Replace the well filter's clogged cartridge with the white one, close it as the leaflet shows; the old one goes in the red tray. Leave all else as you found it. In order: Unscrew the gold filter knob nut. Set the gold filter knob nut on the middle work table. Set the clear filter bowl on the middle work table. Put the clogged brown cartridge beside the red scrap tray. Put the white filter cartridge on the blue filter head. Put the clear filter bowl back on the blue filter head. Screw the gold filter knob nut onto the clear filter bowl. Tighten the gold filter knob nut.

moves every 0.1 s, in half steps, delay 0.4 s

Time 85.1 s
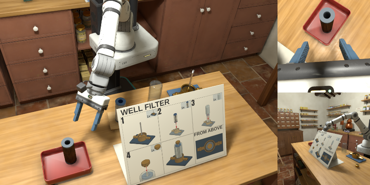C544 R462702419473583451413500549072e482623534

R570498583500488500500
R570498581500490500500
R567498578502490499500
R553498563502492499500
R537500545502494499500
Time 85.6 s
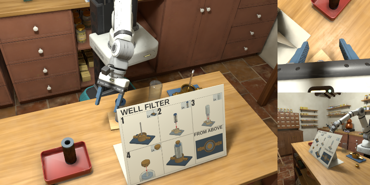C544 R481701441477582448408500540072e489610552

R519500521
R506500506
hold
hold
R494510494500502500491
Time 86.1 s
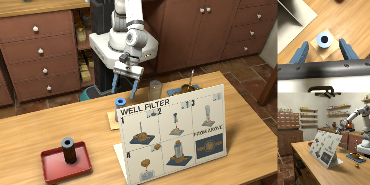C544 R494701457481583447406500533072e492604566

R488522487
R486536481
R490546482
R494552481
R494554481
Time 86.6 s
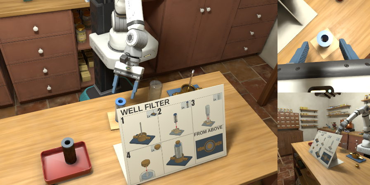C544 R494702457481583447406500534070e492604566

R495546485
R496534489
R498518494
hold
R500500500
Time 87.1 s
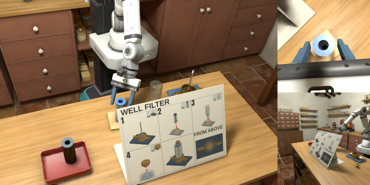C544 R491715452481583447406500534063e493608556

hold
R500500500500500500460
R500500500500500500460
R500498500500500500460
R500498500500500500460
R500500500500500500460
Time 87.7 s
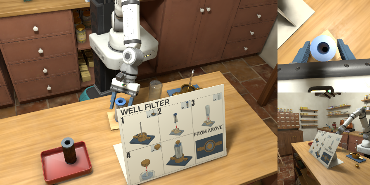C544 R491719450481583447406500534063e493610552

R500500500500500500490
R500500500500500500490
R500500500500500500490
hold
hold
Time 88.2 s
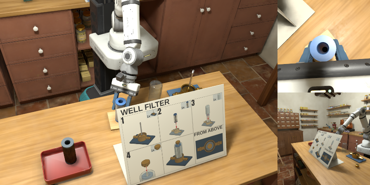C544 R491719450481583447406500534043e493610552

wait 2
R500472500
R500440500
R506410505
R516398510500496500500
R533394517500492500500
R550404526500488500500
R570422535500484500500
R587442544500480500500
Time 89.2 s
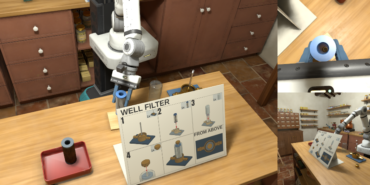C544 R492705451481583447406500534043e493607558

R595460549500478500500
R600472550500478500500
R602478551500478500500
R603480553499476498500
R603480553501476497500
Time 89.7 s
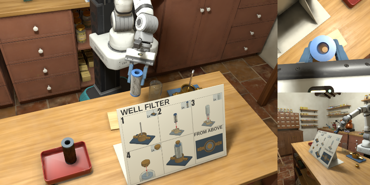C544 R509684460488582445402500520043e493602574

R602482551502476499500
R604482551500476500500
R603480553500476500500
R603480553501476497500
R602482551501476497500
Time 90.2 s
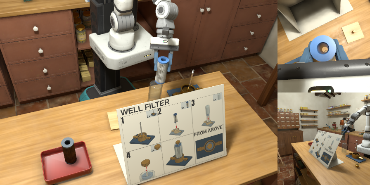C544 R536678474500582443400500500043e495600584

R595484548500478500500
R580488542500482500500
R555504527499486498500
R530518514
R512518505
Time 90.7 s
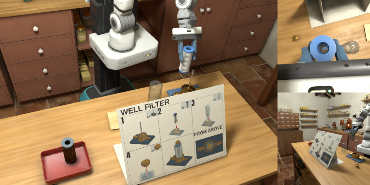C544 R562673487512583445402500479043e497599588

hold
hold
hold
R499520503
R499546503
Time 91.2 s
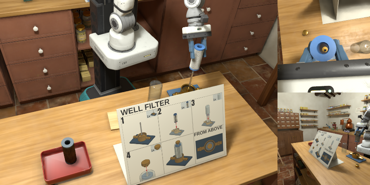C544 R573675493517582446404500471043e500600587

R498572501
R500588500
R500596500502498499500
R501594502
R499576503
R501554502
